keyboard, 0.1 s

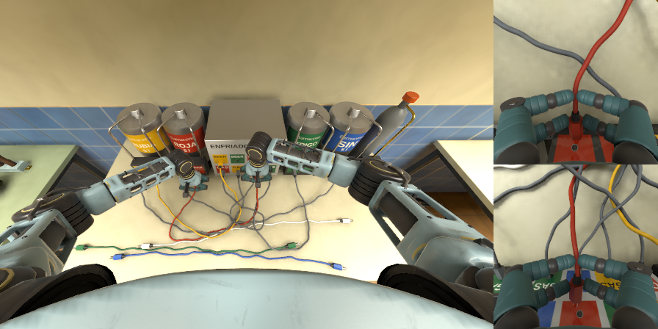R 39 605 335, 1 100 4, -100 1 0, 2, tips 19 -8 109, 19 10 109, -19 16 109, -19 -14 107. L -230 685 332, -1 100 4, -100 -1 -1, 2, tips 19 8 109, 19 -10 109, -19 -15 108, -19 15 108. Base. Head 0 56. Camera 716, 0 83 56, 100 0 0

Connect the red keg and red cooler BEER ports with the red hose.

R> x2 L> x2
